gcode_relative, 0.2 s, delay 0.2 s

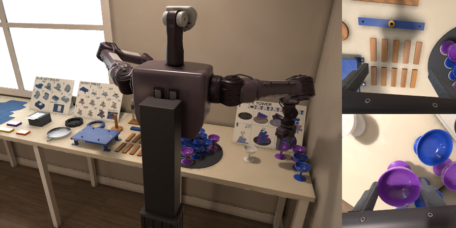R 477 -499 131, 1 0 -100, 76 -65 0, 72. L 531 353 266, 0 0 -100, 0 -100 0, 110. Base. Camera -888 -314 877, 86 30 -41, 33 -94 -1

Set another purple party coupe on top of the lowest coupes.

T1 G91 G1 X-10.2 Y43.4 Z16.2 A0.0 B-0.2 C-3.4 S63.7
T2 G91 G1 X-0.2 Y0.3 Z0.0
